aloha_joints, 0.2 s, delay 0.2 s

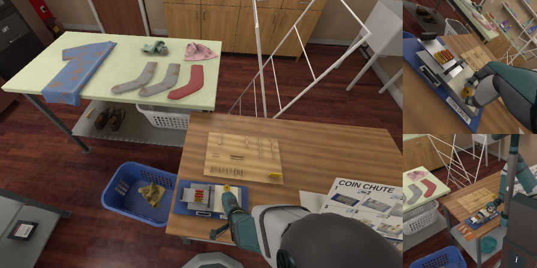R joints -88 35 141 -33 0, 59 404 67, 0 0 -100, 4 100 0, 9, tips 5 28 124, 20 60 125, 7 45 71. Torso joints 684. Base. Head 85 55. Camera -54 245 825, 5 57 -82, 100 -9 0
[-1.535, 0.605, 2.457, -0.569, 0.006, 0.10, 0.005, 0.028, 0.124, 0.020, 0.060, 0.125, 0.007, 0.045, 0.071, 0.684, 0.000, 0.000, 0.000, 1.482, 0.958]

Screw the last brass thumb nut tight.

[-1.531, 0.603, 2.457, -0.567, 0.005, 0.17, 0.014, 0.023, 0.124, 0.015, 0.067, 0.126, 0.007, 0.044, 0.071, 0.684, 0.000, 0.000, 0.000, 1.481, 0.959]
